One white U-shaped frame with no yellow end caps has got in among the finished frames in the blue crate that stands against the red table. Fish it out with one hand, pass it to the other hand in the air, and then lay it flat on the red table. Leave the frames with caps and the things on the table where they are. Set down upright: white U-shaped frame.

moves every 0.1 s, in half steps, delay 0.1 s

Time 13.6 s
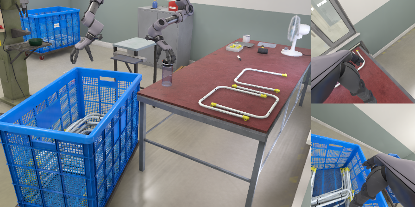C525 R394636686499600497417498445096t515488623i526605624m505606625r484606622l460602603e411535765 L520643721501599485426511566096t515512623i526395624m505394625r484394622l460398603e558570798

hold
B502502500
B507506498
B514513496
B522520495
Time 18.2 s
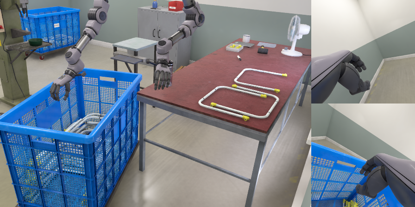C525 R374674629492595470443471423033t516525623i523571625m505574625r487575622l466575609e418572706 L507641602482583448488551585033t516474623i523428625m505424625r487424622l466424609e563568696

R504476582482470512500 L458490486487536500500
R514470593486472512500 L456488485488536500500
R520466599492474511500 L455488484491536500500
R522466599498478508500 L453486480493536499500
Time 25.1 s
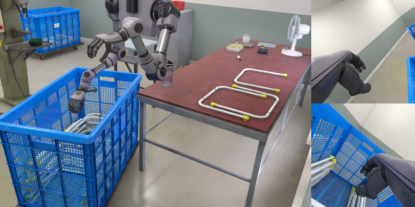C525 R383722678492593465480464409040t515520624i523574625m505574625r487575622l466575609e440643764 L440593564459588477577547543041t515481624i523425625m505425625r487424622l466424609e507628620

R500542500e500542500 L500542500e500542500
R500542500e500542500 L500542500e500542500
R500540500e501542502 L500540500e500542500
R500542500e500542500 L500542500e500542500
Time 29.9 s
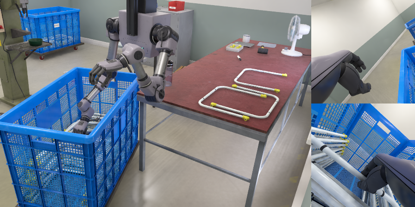C525 R383777677492593465480464409003t515534625i521553626m505551625r489551622l470557610e425676749 L440623564459588477577547543041t515481624i523425625m505425625r487424622l466424609e506659619

Rt504531486i498480491m500493496l500497499
Rt506540477i498475487m500491494l500496499
Rt506537479r501493496l500497499
Rt505536480m500495497r501493496l500497499
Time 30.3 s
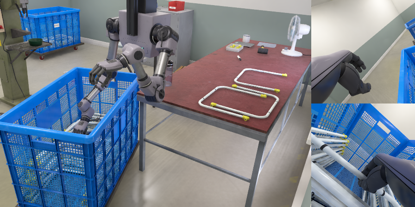C525 R383777677492593465480464409000t515539623i521549625m505546622r489548622l470556609e425676749 L440623564459588477577547543041t515481624i523425625m505425625r487424622l466424609e506659619

Rt505534481
R500492500r500496498l500497499
R502478499l500497499
R503454496
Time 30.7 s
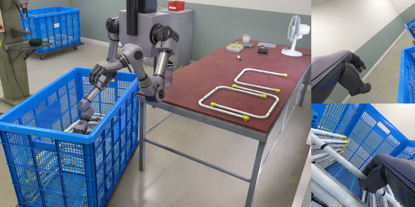C525 R383776677492593465480464409000t515539623i521549625m505545622r489547621l470556609e425676750 L440623564459588477577547543041t515481624i523425625m505425625r487424622l466424609e506659619

R504430495
R505412493498502501500
R506402490
R504402491498500501500
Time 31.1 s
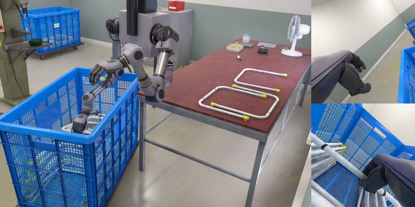C525 R384761676492593464480463409000t515540622i521549625m505545622r489545620l470555609e436676758 L440623564459588477577547543041t515481624i523425625m505425625r487424622l466424609e507659619

R504400491498500501500
R504402491
R506404490496500500500
R505404488t506532483r500499500l500497499
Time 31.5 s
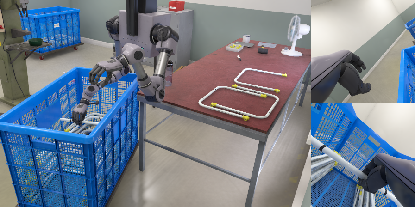C525 R385740674492593463480462409000t514541622i521549625m505546622r489544620l470556609e446674765 L440623564459588477577547543041t515481624i523425625m505425625r487424622l466424609e507659619

R505408488i498477488l499497499
R505410488l499498499
R507412487498500501500l499498500
R507412487r500498499l499499500
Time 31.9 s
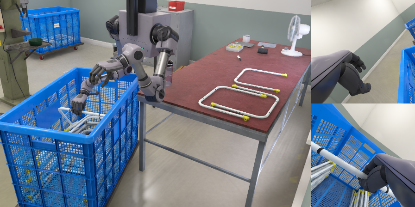C525 R387721672492592462481461410000t514541622i521549625m505546622r490544620l470555608e451673767 L440623564459588477577547543041t515481624i523425625m505425625r487424622l466424609e507659619

R507412487497500499500l499499500
R507412485497500499500l499498500 L497494504501502502500
R506412485m500494497l499498500 L492484511501508502500
R504414482497498499500l499498499 L488474520501516502500
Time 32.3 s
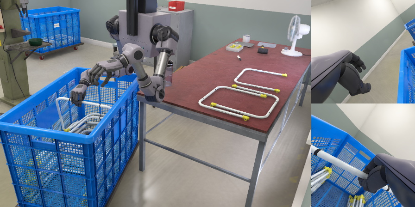C525 R388702669491591460481459411000t514542622i520548625m505546622r490542619l470555609e454673765 L440622564458588478578547542041t515481624i523425625m505425625r487424622l466424609e507659619

R502414478496496500500t506531484l499497499 L483464527500524504500
R499408469496490500500l499500500 L480456534501528506500
R494408460496484500500i498476487l499501501 L480456534501528506500
R488404449493478499500 L479456532501528506500
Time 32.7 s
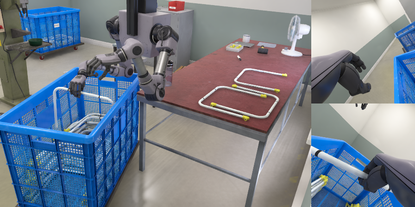C525 R389684664493590457485457411000t514542622i521548625m505546623r490542619l471554608e453674757 L436614571453587485582549528041t515481624i523425625m505425625r487424622l466424609e506655615

R483404443491474500500 L479458532501528506500
R484406441491472500500t507531483m500493496l500498500 L479458532501528506500
R485404440493472499500l500498499 L479458532501528506500
R489406438492472498500 L481460531501526506500
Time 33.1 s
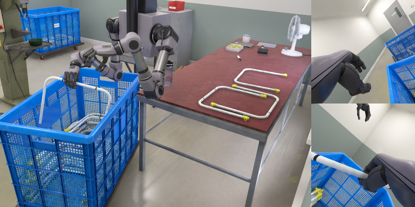C525 R386664652501588452502452412000t514542622i520548625m505546623r490542619l470554609e435677745 L431605578447585496584553512041t515481624i523425625m505425625r487424622l466424609e505649609

R490406440492470498500 L481460531503526505500
R492408440492470498500l499501500 L481460531502528504500
R496404438492472498500 L481458531501528506500
R500404436494472497500l499501500 L480458529501528506500
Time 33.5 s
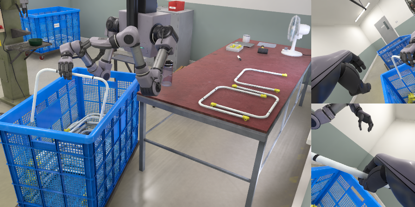C525 R385645639513585449519447417000t514542622i520548625m505546623r490542619l470554608e415672728 L427597585445583507583555495041t515481624i523425625m505425625r487424622l466424609e501643605

R505406438494472497500l499500500 L480460529501528506500
R506406440494470497500l499501500 L481460531501528506500
R508404439494470497500 L480458534501528506500
R508406439494472497500 L479458532500526504500
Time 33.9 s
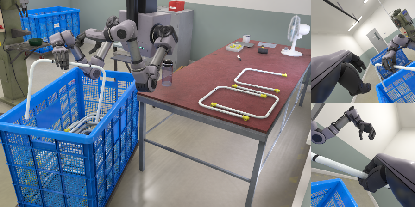C525 R387625626526582449535443425000t514542622i520548625m505546623r490542619l470555608e403661707 L423588592444581519578559479041t515481624i523425625m505425625r487424622l466424609e495637603

R509404438494472497500 L479458532500526504500
R509406438494472497500l499500500 L479458532501526506500
R509406438494472497500t507531484l499501500 L479458532501528506500
R509410441494472497500 L479458532503528505500
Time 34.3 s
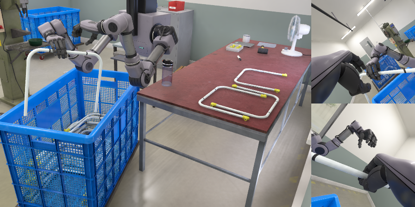C525 R389605613538580453548439437000t514542622i520548625m505546623r490542619l470556608e395644690 L418579599446579529571562465041t515481624i523425625m505425625r487424622l466424609e487629602

R508412443494474497500 L477458533503528505500
R506428453495480498500 L480462529500524504500
R507448467496486497500t507531483i498475486l499501500 L482468526500520504500
R504472482499492498500 L489478517501512502500
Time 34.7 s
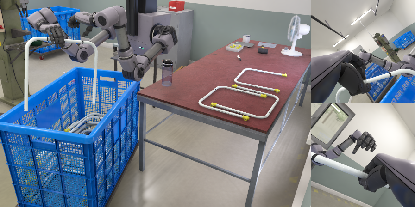C525 R392588602547577458557437448000t514542622i520548625m505546623r490542619l470557608e391624679 L414571606450577540561564453041t515481624i523425625m505425625r487424622l466424609e479621602

R501488493 L495490507501506502500
hold
Rl499501501
hold
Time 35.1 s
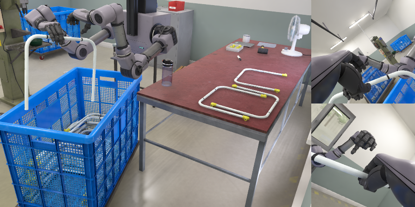C525 R392586601549577459558436450000t514542622i520548625m505546623r490542619l470558608e391619677 L413569608451576542558565450041t515481624i523425625m505425625r487424622l466424609e476618603

L497506504
Rl500498500 L491516509498500501500
L480530518496500502500
Rl500498499 L470548525493500504500
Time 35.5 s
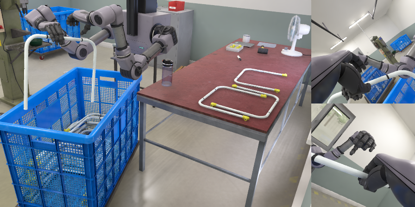C525 R392586601549577459558436450000t514542622i520548625m505546623r490542619l470558609e391619677 L412571609451576542557565450041t515481624i523425625m505425625r487424622l466424609e476619604

Rl500498500 L466554530493500504500
Rl500499500 L468552529495500503500
Rl499499500 L470544525
Rt508531483l500498500 L471544523
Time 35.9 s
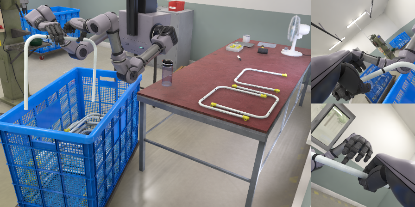C525 R392586601549577459558436450000t514542622i520548625m505546623r490542619l470557609e391619677 L405582615449577539556564447041t515481624i523425625m505425625r487424622l466424609e470628613

Rl500499500 L476536518
L480530513
Rl500498499 L487520509
L494510506
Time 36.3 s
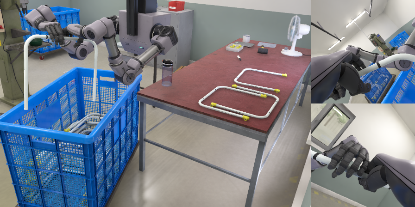C525 R392586601549577459558436450000t514542622i520548625m505546623r490542619l470556609e391619677 L400589618449577539556564447041t515481624i523425625m505425625r487424622l466424609e466633620

Rl499499500 L498502501
Rl499501500
Lt500497500i500503500m500503500r500504500l501504500
Rl499499500 Lt500495500i500504500m500505500r500505500l501505500
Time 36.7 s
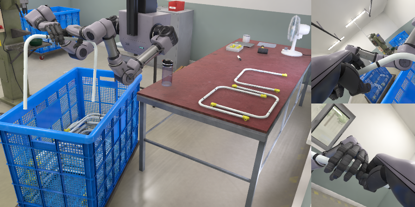C525 R392586601549577459558436450000t514542622i520548625m505546623r490542619l470555609e391619677 L400590619449577538556564447041t515481624i523425625m505425625r487424622l466424609e466634622

Rl499500500 Li500504500m500505500r500505500l501505500
Rl499500500 Lt500496500i500504500m500505500r500505500l501505500
Lt500497500i500504500m500505500r500505500l501505500
Lt500497500i500504500m500505500r500505500l501505500
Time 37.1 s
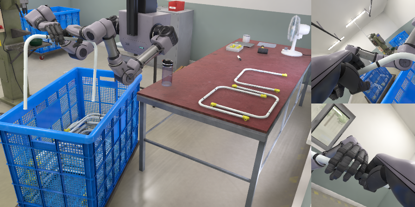C525 R392586601549577459558436450000t514542622i520548625m505546623r490542619l470556608e391619677 L400590619449577538556564447030t515476624i523430625m505431625r487431622l467431609e466634622

Rl499500500 Lt500497500i500504500m500505500r500505500l501505500
Lt500497500i500504500m500505500r500505500l500501500
Rt507530484 Lt500496500i500504500m500505500r500505500l500499500
Lt500496500i500504500m500505500r500505500
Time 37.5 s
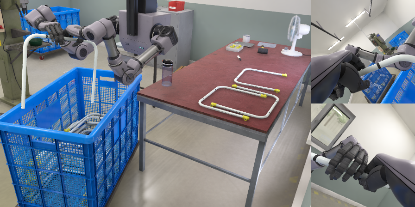C525 R392586601549577459558436450000t514542622i520548625m505546623r490542619l470556608e391619677 L400590619449577538556564447021t515472624i522435625m505438625r488437622l468435609e466634622

Lt500496500i500504500m500505500r500505500
Lt500496500i500504500m500505500r500505500
Lt500496500i500504500m500505500r500505500
Ri498474486 Lt500496500i500504500m500505500r500505500
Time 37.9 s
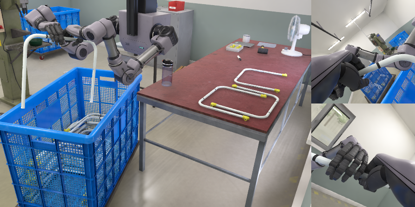C525 R392586601549577459558436450000t514542622i520548625m505546623r490542619l470556609e391619677 L400590619449577538556564447011t515467624i522440625m505444625r488444622l468433609e466634622

Lt500496500i500504500m500505500r500505500
Lt500496500i500504500
Rt507531483i498474485m500493496 Lt500496500i500504500r500500499
Lt500496500i500505500
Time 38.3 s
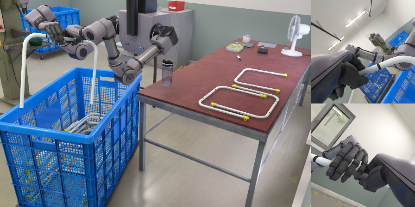C525 R392586601549577459558436449000t514542623i520548625m505546623r490542619l470556609e391619677 L400590619449577538556564447001t515463624i521445625m505449626r489448622l468433609e466634622

Lt500496500i500504500r500499500
Rt508531484 Lt500496500i500502500
Lt502486495i499508497m500504498r500501500l500501500
Lt504472485i499516492m500509495r500504498l500502500
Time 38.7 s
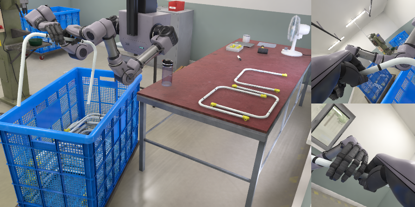C525 R392586601549577458558436450000t514542623i520548625m505546623r490542619l470556609e391619677 L400590619449577538556564447000t515460625i521446626m505450626r489447622l468433609e466634622

Lt506463477i498522488m500511493r500505498l500503500
R500500500t504516493i499486494m500496498 Lt505466479m500510494
Rt500500499i500499500m500499500 Lt505468481i498522489m500510495l500504499
Rt500499500i500500499m500501500r500501500l500501500 Lt505470482i498523488r500504499l500504499
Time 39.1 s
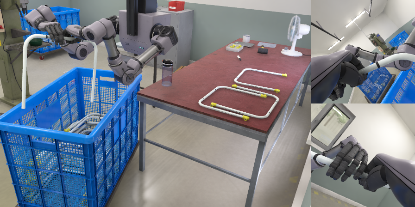C525 R392586601549577459558436450000t515542623i521549625m505546623r490542619l470556609e391619677 L400590619449577538556564447000t515454622i521447625m505452624r489450621l468435609e466634622

Ri500500499 Ll500503499
Rt500501500i500501500m500502500r500502500l500502500 Lt506469482l500502500
Rt500501499i500502500m500502500r500502500l500502500 Lr500504498l499501500
Rt500497499i501505499m500506500r499506501l499505500 Ll499501500
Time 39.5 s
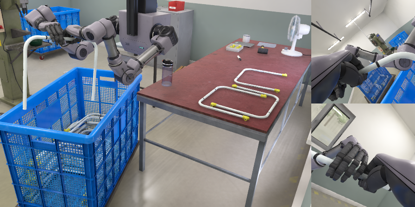C525 R392586601549577459558436450000t514539623i521549625m505548623r490543619l470557608e391619677 L400590619449577539556564447000t515454622i521448625m505453624r489450621l468436609e465634622

Rt501491500i501516499m500512501r499510501l498508501 Ll499502500
Rt501485501i502518499m500515502r498521503l498509501 Lr500503499l499502500
Rt501487501i501516500m500514502r499516501l498510501 Lr500501500
Rt500490501i501507501m500509501l498507500 Lt505469482i498524488l500501500
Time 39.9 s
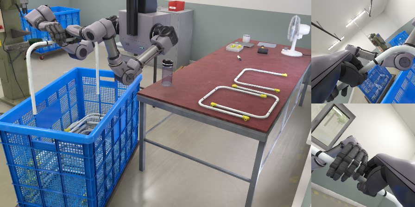C525 R392586601549577459558436450021t515527624i522565624m505561624r488559621l468566609e391619677 L400590619449577539556564447000t515454622i521447625m505453624r489452620l469438609e466634622

Rt500494501r499506500l499504500 Lr500502499l500501500
R496494502i500501501m500504501r499507501l499503500 Ll500501500
R490484508t500496500i500505500m500506500r499509501l499505500 Li498524487l500501500
R480470518t500498500m500506500r499507500 Ll500502500
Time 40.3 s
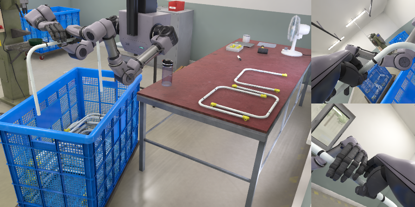C525 R392585601549577459558436450035t515519625i522570626m505569625r487569622l467573610e390619677 L400590619449577539556564447000t515454622i521448625m505453624r489452620l469438609e466634622

R467456527500502500500t500499500l500502500
R459460538501510502500t500501500l500499500
R455478547503518501500t500502500 Ll500502500
R457502551505528502500 L503498496498498501500
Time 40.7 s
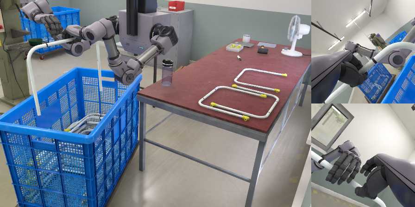C525 R384578607546577457556437447041t515518625i523574625m505574625r487574621l466576610e384614680 L400590619449577539556564447000t515455622i521448625m505453624r489452620l469440609e466634622

R461524549508534502500 L506498490500496500500
R467534543508536502500 L510498476500492500500l500502499
R467538541508534502500 L517498464500486500500l500503499
R467538541509534504500 L524498448500480500500l500502500
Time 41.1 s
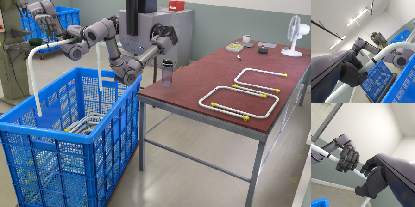C525 R376583617534580451542441431040t515519625i523574625m505574625r487575621l466575610e380623688 L401590615447577537558564450000t515455622i521448625m505453624r489452620l469440609e467634620

R467538541509534504500 L529498436501474497500l500501500
R469538540508534502500 L534496424501470497500
R468538538508536502500 L538496415501466497500t505470482l500502499
R468538538509536504500 L540496410503464496500l500502500
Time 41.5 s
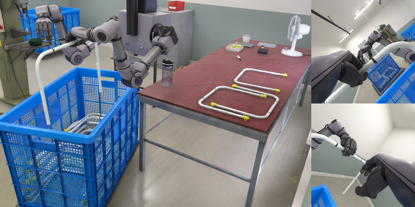C525 R368591626519584449524446420040t515519625i523574625m505574625r487575621l466575610e379633696 L407589601442577527568563463000t515455622i521448625m505453624r489452620l469441609e476635613

R469538540509534504500 L541496412503464496500t505470483l500501500
R469538540509534504500 L539494413500462496500l499501500
R466538539508536502500 L536496416500462496500l500502499
R471534534508532502500 L536496416501462497500l500502499
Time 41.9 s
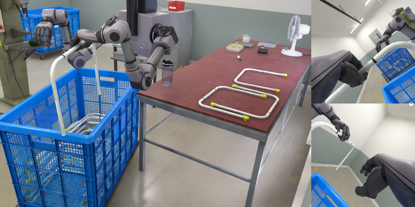C525 R361599634504587451504451413040t515519625i523574625m505574625r487575621l466575610e381641703 L416588582440579512577562484000t515455622i521448625m505453624r489452620l469441609e488634604

R478526526506524503500 L536496416503464496500l499502500
R486516517505514502500 L536496416502462495500l499501500
R494508506503506501500 L535494417500462496500i498524487l499501500
L535496417500462496500l499502499
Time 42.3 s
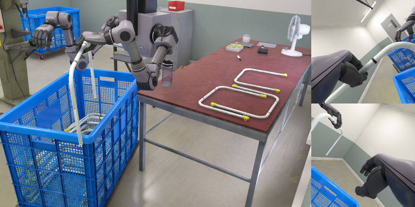C525 R357604639496589454491454412040t515519625i523574625m505574625r487575621l466575610e383645706 L424588564441580497580559506000t515455622i521448625m505453624r489452620l469441609e496633600

L535496417500462496500l499502500
L536496416500462496500l499501500
L535496417500462496500l499501500
L533496418503462496500l499502499
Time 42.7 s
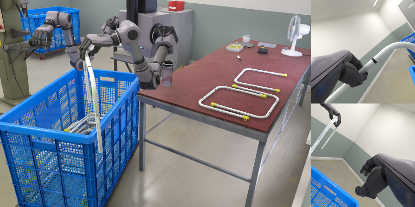C525 R357604639495589454491454412040t515519625i523574625m505574625r487575621l466575610e383645706 L432587546446582483577557528000t515455622i521448625m505454624r489452620l469441609e499630597

L534496416503462496500l499502499
L534496413500462496500r500501500l499502500
L534494413499462494500l499500500
L534496413502462495500l499501500
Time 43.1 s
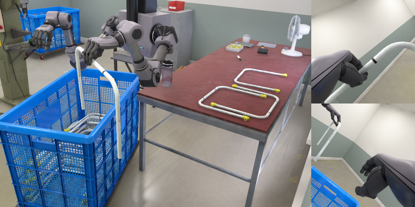C525 R357604639495589455491454412040t515519625i523574625m505574625r487575621l466575610e383645706 L439587528454584471568555549000t515455622i521448625m505454624r489452620l469441609e499626595

L535496410502462495500r500502499l499502499
L534496413500464496500t506471484l499502500
L531496419500466496500l499501500
L525496429500470496500l499501500
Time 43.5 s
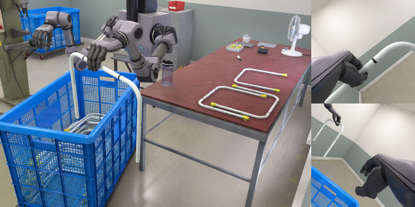C525 R357604639495589454491454412040t515519625i523574625m505574625r487575621l466575610e383645706 L448586509465586462555552566000t515455622i521448625m505454624r489452620l469441609e496619593

L519496444500478496500l499502499
L514498458498484496500l499502499
L510498472499488498500l498501500
L505498484t505470484l498500500
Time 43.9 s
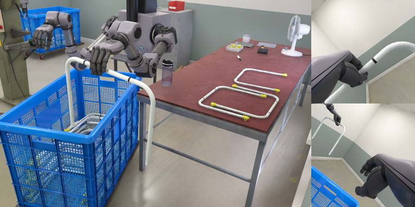C525 R357604639495589454491454412040t515519625i523574625m505574625r487575621l466575610e383645706 L452586498473586457545550574000t516455622i521448625m505454624r489452620l469441608e494612592

L501498493499496498500l498500500
Ll498501500
Ll498501500
Ll498501500
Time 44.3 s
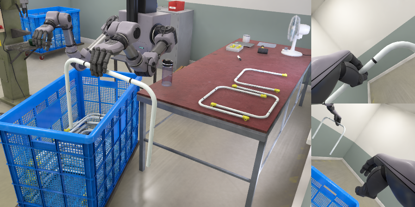C525 R357604639495589455491454412040t515519625i523574625m505574625r487575621l466575610e383645706 L453586496474586457543550575000t515455623i521448625m505454624r489452620l469440609e493611592

Ll498501500 B498499502
Ll498501500 B495498506
L501498502l498501500 B490497513
Ll498501500 B484495521
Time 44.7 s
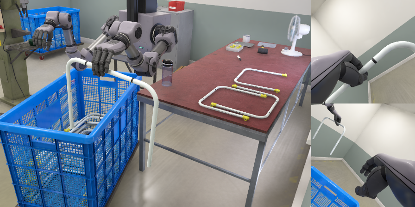C525 R358604639496589454492454411040t515519625i523574625m505574625r487575621l466575610e383645706 L455586497475586456543550575000t515455623i521448625m505454624r489452620l469440609e494611593

Lt505471484l498501500 B477493529
Ll498502500 B472491536
Ll498502500 B467489542
Ll498502500 B462487549
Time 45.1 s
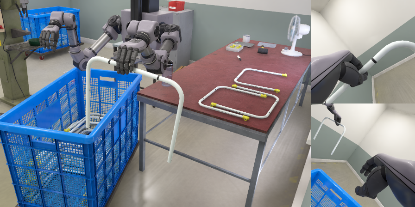C525 R369604637500589454500454411040t515519625i523574625m505574625r487575621l466575610e388645706 L479586505479586454536550579000t515455623i521448625m505454624r489452620l469441609e507611602

Ll498502499 B457485554
Ll498502499 B454483560
Ll498502500 B449482566
R499500503 Ll498500500 B446480571
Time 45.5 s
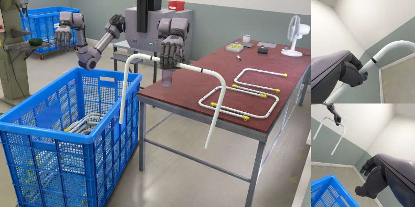C525 R390604637507589455514454412040t515519625i523574625m505574625r487575621l466575610e396645708 L520586524486586451522550583000t515455623i521448625m505454624r489452620l469441608e530611623

Ll498500500 B443479574
Ll498501500 B440477578
Ll498501500 B438477581
Ll498501500 B435476585
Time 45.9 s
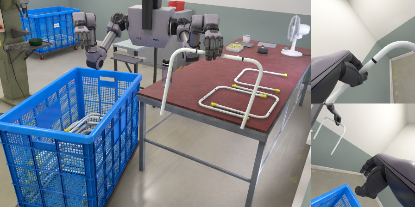C525 R417604642517589458533455417040t515519625i523574625m505574625r487575621l466575610e407645713 L568586560497586450504551586000t515455623i521448625m505454624r489452620l469440609e557611658

Ll498502500 B434475586
Ll498501500 B434474586
Ll498502500 B432474588
Ll498502499 B434475587
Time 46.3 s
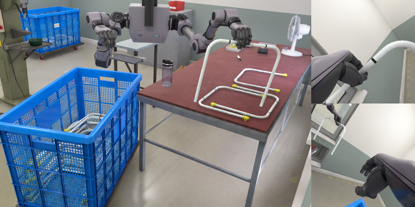C525 R446604655527589463553455428040t515519625i523574625m505574625r487575621l466575610e419645721 L613586614510586450482551584000t515455623i521448625m505454624r489452620l469441609e577611706

Ll498502499 B434475587
Ll498501500 B434474587
Ll498500500 B435475585
Ll498500500 B437476581
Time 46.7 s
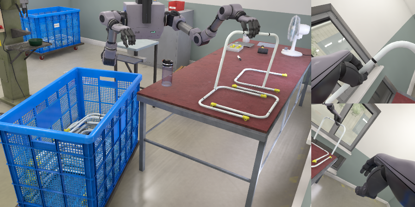C525 R471604675535589471569455444040t515519625i523574625m505574625r487575621l466575610e428645732 L643586677522586455462551577000t515455623i521448625m505454624r489452620l469441609e585611757

Lt505472485l498501500 B440478578
Ll498501500 B443479574
Ll498501500 B446480571
Ll498501500 B449482566
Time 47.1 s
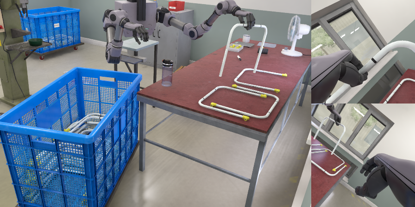C525 R488604697541589480580455460040t515519625i523574625m505574625r487575621l466575610e434645744 L655586737532586461445551567000t515455623i521448625m505454624r489452620l469440609e581611803

Ll498501500 B453484561
Ll498501500 B458485555
Ll498501500 B462487549
Ll498501500 B467489543
